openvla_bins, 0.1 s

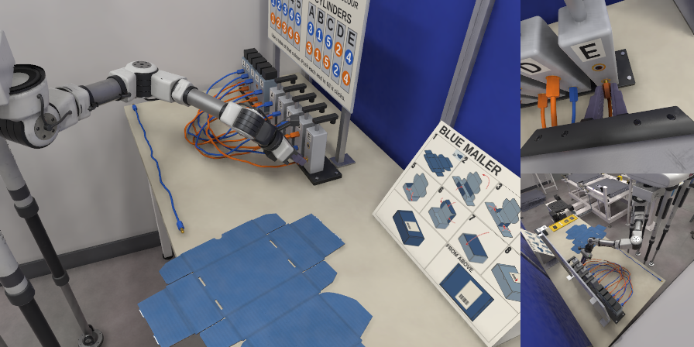R 115 -42 1290, 64 38 66, 38 59 -71, 14. Base. Camera 847, 0 -78 -63

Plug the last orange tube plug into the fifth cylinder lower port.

131 127 129 128 128 128 1 128 128 128
